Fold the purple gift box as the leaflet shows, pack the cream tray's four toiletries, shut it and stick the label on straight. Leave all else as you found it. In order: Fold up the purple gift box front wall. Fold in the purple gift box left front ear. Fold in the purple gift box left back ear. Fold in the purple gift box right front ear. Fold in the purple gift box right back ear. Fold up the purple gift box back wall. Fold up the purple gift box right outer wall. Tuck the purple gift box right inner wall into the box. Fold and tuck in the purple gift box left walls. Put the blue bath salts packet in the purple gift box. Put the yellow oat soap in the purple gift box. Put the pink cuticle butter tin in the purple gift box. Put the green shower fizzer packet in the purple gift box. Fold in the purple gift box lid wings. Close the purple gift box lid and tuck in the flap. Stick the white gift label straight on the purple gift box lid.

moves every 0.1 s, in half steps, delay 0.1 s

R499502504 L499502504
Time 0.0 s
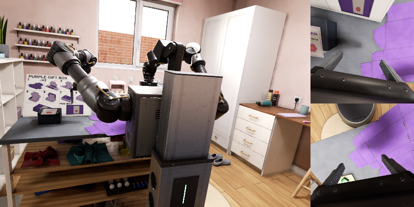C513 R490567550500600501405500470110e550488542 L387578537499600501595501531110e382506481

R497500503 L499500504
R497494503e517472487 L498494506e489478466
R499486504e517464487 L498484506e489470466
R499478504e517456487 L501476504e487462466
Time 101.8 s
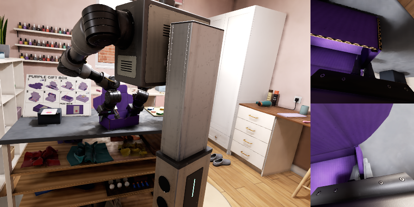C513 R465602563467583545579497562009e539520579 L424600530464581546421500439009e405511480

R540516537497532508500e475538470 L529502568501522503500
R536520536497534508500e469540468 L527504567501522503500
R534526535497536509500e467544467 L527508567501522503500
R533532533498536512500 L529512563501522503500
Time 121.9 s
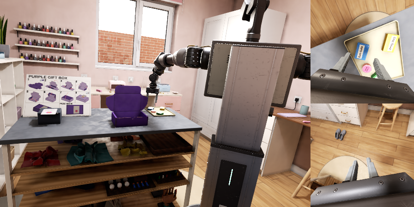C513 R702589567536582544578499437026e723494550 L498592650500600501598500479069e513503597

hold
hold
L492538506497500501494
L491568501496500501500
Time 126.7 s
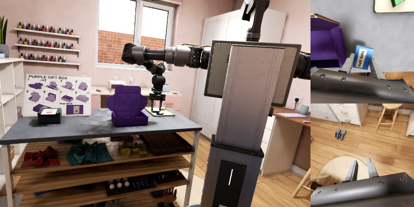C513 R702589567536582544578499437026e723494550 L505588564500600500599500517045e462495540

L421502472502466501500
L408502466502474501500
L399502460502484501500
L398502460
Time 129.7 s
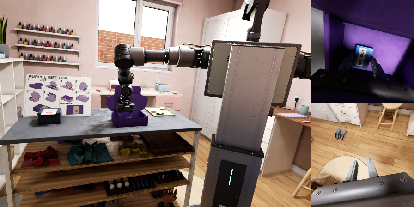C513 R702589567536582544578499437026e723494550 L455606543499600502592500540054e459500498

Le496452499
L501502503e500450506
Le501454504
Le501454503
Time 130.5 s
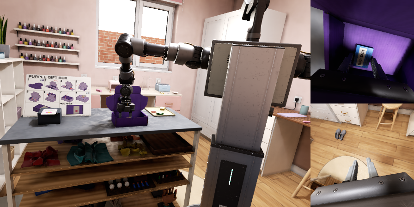C513 R702589567536582544578499437026e723494550 L455606543499600502592500540054e458484515

Le504468512
Le505468510
Le505470515
Le507472517
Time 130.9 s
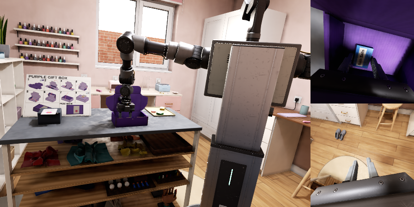C513 R702589567536582544578499437026e723494550 L455606543499600502592500540054e459481521

Le507474517
Le507476517
Le507478517
Le508480520
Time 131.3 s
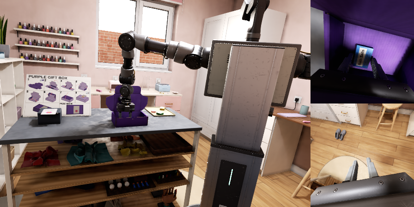C513 R702589567536582544578499437026e723494550 L455606543499600502592500540054e460478528

Le508482520
Le508486524
Le508486524
Le508488520
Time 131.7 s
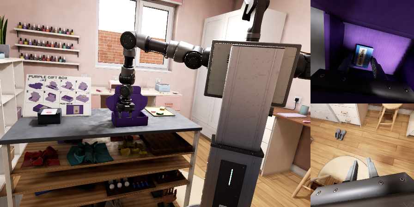C513 R702589567536582544578499437026e723494550 L455606543499600502592500540054e462476536

Le509490522
Le509492522
Le509492522
Le510498527
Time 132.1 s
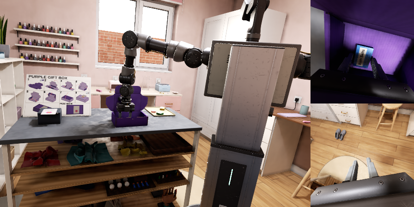C513 R702589567536582544578499437026e723494550 L455606543499600502592500540054e464475540

L501504503e510498527
L501486503e512482521
L502444505
L512416508
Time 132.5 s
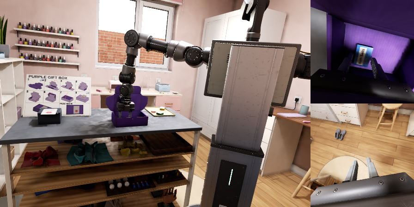C513 R702589567536582544578499437026e723494550 L455603543499600502592500539054e466474546

L535418516
L560444528498500499500
L580474539
L592496545
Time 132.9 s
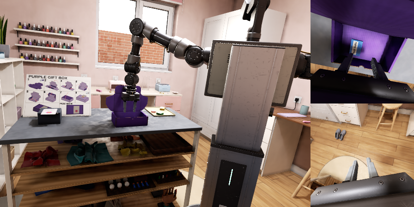C513 R702589566536582544578500437026e723494550 L464587547498600502592501539054e472457548

L596504546e509492510
L599502545e510496514
L599502543e509500516
L603504545
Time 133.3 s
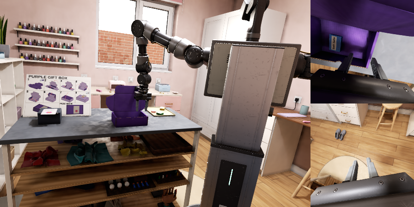C513 R702589567536582544578499437026e723494550 L484587556498600502592501540054e475457553

L603508545
L602510547499502497500e507524528
L602510548e513528536
L588510546500502500500e516522538
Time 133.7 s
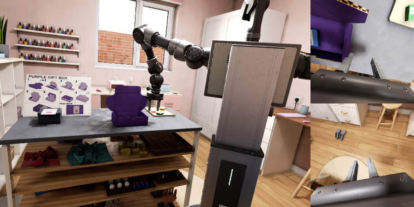C513 R702589567536582544578499437026e723494550 L505587564499600502592500540054e477464561

L556508534e514506522
L529504527500504500500e520482515
L515502524e541456527
L512504521500502500500e584442557
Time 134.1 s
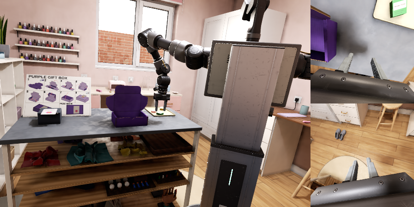C513 R702589567536582544578499437026e723494550 L515588570499600502593500538054e488465575

L514504522e641442588
L519502526500504500500e661466586
L517500529503502499500e615486553
L511500523503500499503e555496519
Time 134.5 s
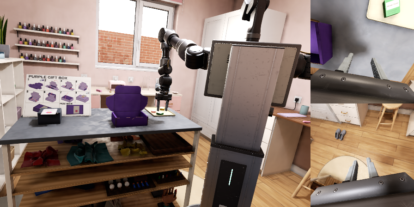C513 R702589567536582544578499437026e723494550 L519589574499600501594501534054e516460593

Le503494499
hold
L501504504501496498500
hold
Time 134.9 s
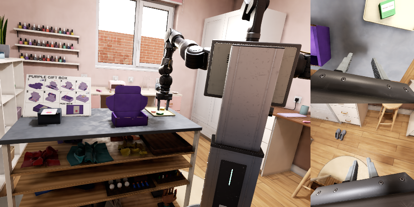C513 R702589567536582544578499437026e723494550 L519588575499600502594500533057e528460597

hold
hold
hold
hold
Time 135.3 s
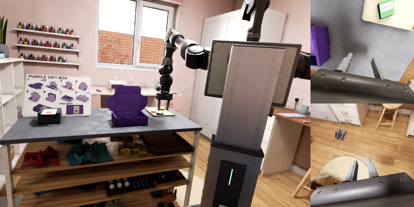C513 R702589567536582544578499437026e723494550 L520588576500600502594499534057e527460597

hold
hold
hold
hold
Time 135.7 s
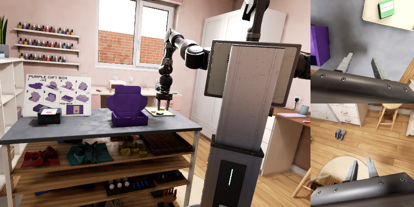C513 R702589567536582544578499437026e723494550 L520588576500600502594499534057e527460597

L497502503
hold
hold
L501504504
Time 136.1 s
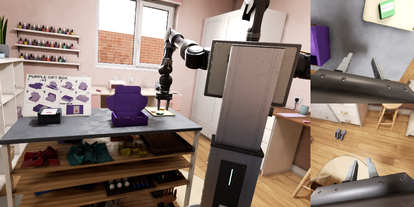C513 R702589567536582544578499437026e723494550 L519588575500600502594499534057e527460597

hold
L500502506500498500507
L501496526497514501500e471474479
L505488553496532501500e469458472
L507478577496540501500e458446462
L506470591497530501500e446444454
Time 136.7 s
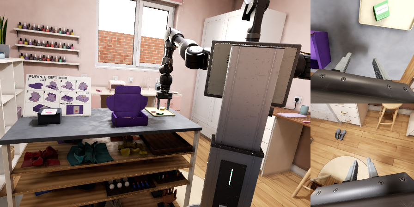C513 R702589567536582544578499437026e723494550 L520587580500600501597500524064e527457596

L504466599498520499500e439450451
L503464601500514500500e438460453
L503464601499510502500e441470458
L504466599499508502500e445480464
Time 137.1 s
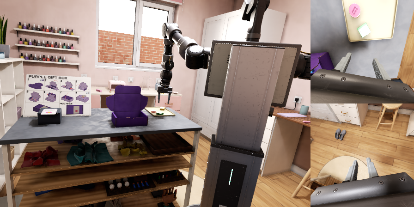C513 R702589567536582544578499437026e723494550 L521578602500600500600500506064e517450589

L503464601500508500500e450488468
L502464603502510501500e456494474
L502462603502510501500e464500481
L502462603499508502500e473502486
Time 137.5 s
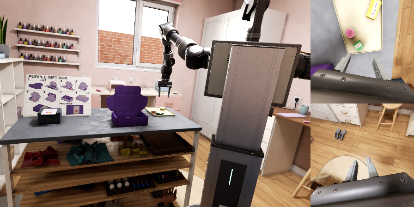C513 R702589567536582544578499437026e723494550 L522570620500600500600500500064e513453588

L502464603499508502500e483506494
L502464603502508501500e502498501
L502462604502508501500e521490505
L500462602501508503500
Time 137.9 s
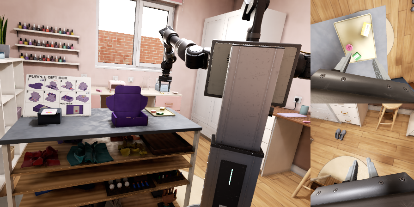C513 R702589567536582544578499437026e723494550 L522561643500600499600500493064e521460595

L500474572
L496492535502502501500
L495500513
hold
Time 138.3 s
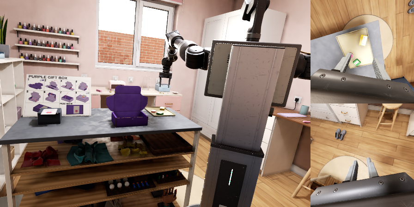C513 R702589567536582544578499437026e723494550 L523556654500600500599500489064e527463598

hold
hold
hold
L497502509
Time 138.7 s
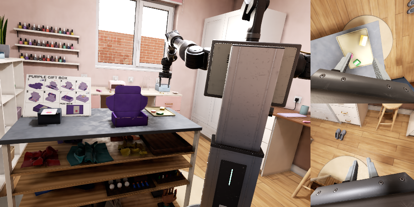C513 R702589567536582544578499437026e723494550 L523556654500600500599500489064e527463598

hold
hold
hold
hold
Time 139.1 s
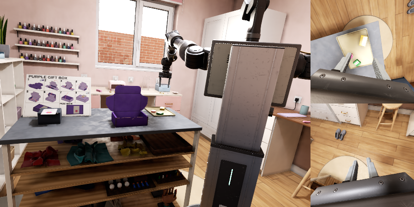C513 R702589567536582544578499437026e723494550 L522556654500600500599500489064e527463598

R504508506 L499504508
R502516505e476498515 L499512508e468474476
R502530505e474512514 L497526508e466486475
R502544505e474524514 L497540508e466498475
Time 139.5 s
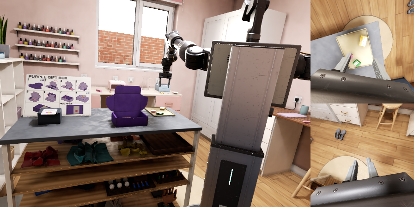C513 R702591567536582544578499437026e723495550 L523558654500600500599500489064e527464598

R504554508e474534514 L497550508e466506477
R502562505e476542515 L497558508e466514477
R502556505e476538515 L499552508e466512477
R502550505e476532515 L497546508e466508475
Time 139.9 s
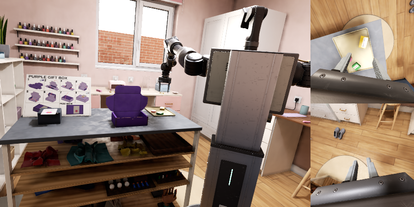C513 R702601567536582544578499437026e723505550 L523568654500600500599500489064e527473598

R502550505e476532515 L497546508e466506475
R502548505e476530515 L498542506e468504476
R502550505e476530513 L498544506e468506476
R504550506e476530513 L497546508e468508476
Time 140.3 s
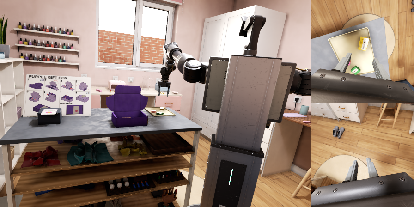C513 R702610567536582544578499437026e723514550 L523577654500600500599500489064e526482598

R504552506e476534513 L497550508e467512478
R502550505e476532513 L497548508e468510476
R502548505e476532513 L500544506e468508476
R502542505e476526513 L500538506e469504474
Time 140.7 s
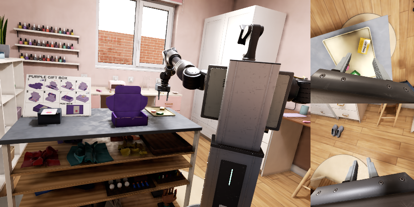C513 R702620567536582544578499437026e723524550 L523587655500600500599500489064e526492598

R502532505e476514513 L498528506e471494475
Le470480477
hold
hold
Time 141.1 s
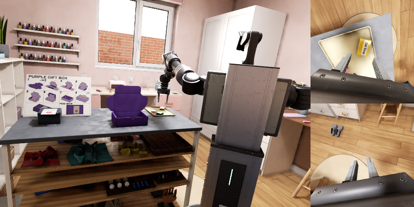C513 R702624567536582544578499437026e723530550 L523591655500600500599500489064e526498597

hold
L499504508
L499508508498500499495
L500532506498498499500
L502558505
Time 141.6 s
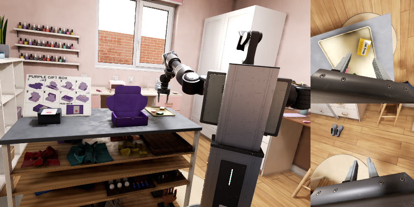C513 R702624567536582544578499437026e723530550 L523592655500600500599500489063e526500598

L502568507
L499562508
L498546506e472488488
L498530506502500501500e474472484
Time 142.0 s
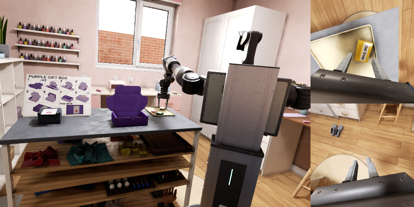C513 R702624567536582544578499437026e723530550 L523604654500600499599500490059e527506600

L498516506e472464482
hold
hold
L497512503499498502473
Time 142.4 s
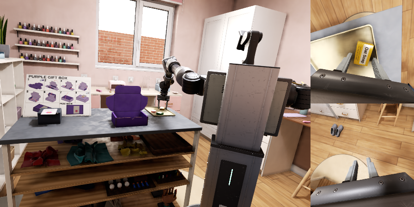C513 R702624567536582544578499437026e723530550 L524606655500600501599500490059e527507601

hold
hold
L497508503498500499500
L497504503
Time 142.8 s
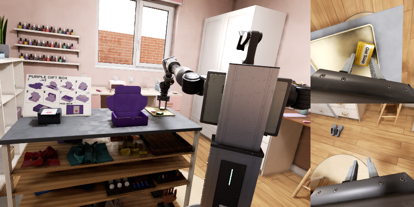C513 R702624567536582544578499437026e723530550 L524607655500600501600500490041e527507601

L496482505497500501500e465460479
L498454506497500501500
L500432511
L499434508
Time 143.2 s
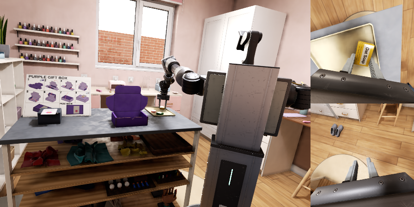C513 R702625567536582544578499437026e723530550 L523603654500600500599500490041e526505600

L499456508
L499482508
L499496510
hold
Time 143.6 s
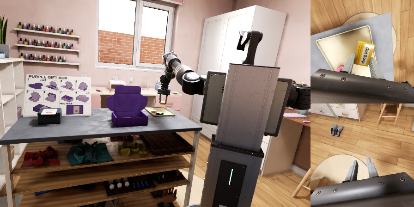C513 R702624567536582544578499437026e723530550 L523593654500600500599500490041e526499598

hold
hold
L498502506
hold
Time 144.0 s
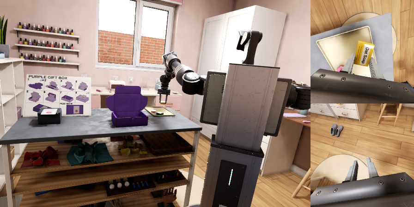C513 R702624567536582544578499437026e723530550 L523593654500600500599500490041e526499598

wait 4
L498502506
hold
hold
L494500462
L493500417
L494496396500502500500
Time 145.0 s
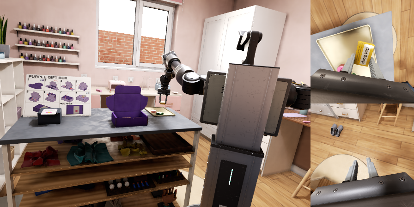C513 R702625567536582544578499437026e723530550 L523593651500600500599500490041e524497596

L495496392e405430416
L496498397e409442415
L495500399e410454413
L493500398498502499500e412462412
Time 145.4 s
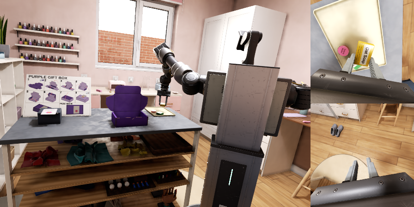C513 R702624567536582544578499437026e723530550 L522592628500600501599500489041e508486584

L494498396
L494498396
L494498396
L495500399497502501500
